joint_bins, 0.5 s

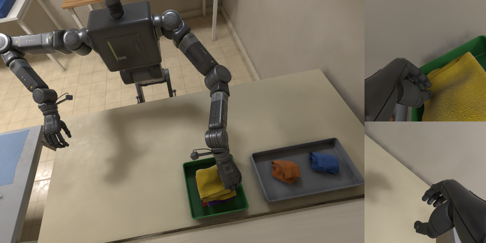R joints 58 100 -81 133 18 -29 73, 389 -367 167, 34 4 -94, 93 11 34, 47, tips 15 16 124, 21 78 125, 4 78 125, -13 78 121, -28 80 109. L joints 60 33 -51 61 31 -55 38, 693 330 106, 15 4 -99, -96 -22 -16, 4, tips 15 -37 124, 21 -56 126, 4 -56 125, -13 -57 122, -28 -59 110. Torso joints 325. Base. Camera 824 210 910, -50 -2 -87, 14 99 -10

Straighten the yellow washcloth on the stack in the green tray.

128 128 128 128 128 128 128 124 128 128 128 128 128 128 128 128 128 128 128 128 128 128 128 126 126 128 125 125 131 131 9 128 128 128 128 128 128 128 128 128 128 128 128 128 128 128 128 128 128 128
